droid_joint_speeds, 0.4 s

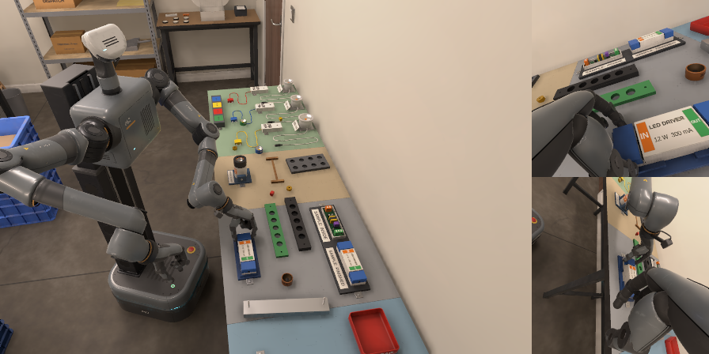R joints 64 119 -84 118 137 -39 -91, 443 -443 150, 31 -18 -94, 29 95 -8, 17, tips 17 23 123, 26 69 125, 6 44 75, -13 40 66. L joints 55 1 -73 71 14 -85 122, 570 -167 37, 13 -28 -95, -83 -56 5, 30, tips 16 -11 123, 26 -70 125, 6 -45 63, -14 -43 56. Torso joints 655. Base. Camera 844 -959 1050, -18 73 -65, 97 24 0

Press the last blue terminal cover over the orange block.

[0.00, 0.00, 0.00, 0.00, 0.00, 0.00, 0.00, 0.82, 0.000, 0.000, 0.000, 0.000, 0.000, 0.000, 0.000, 0.000, 0.000, 0.000, 0.000, 0.000, 0.01, 0.02, 0.05, 0.08, -0.01, -0.04, -0.03, 0.85, 0.000, 0.000, 0.000, 0.000, 0.000, 0.000, 0.000, 0.000, 0.000, 0.000, 0.000, 0.000, -0.001, 0.000, 0.000, 0.000]
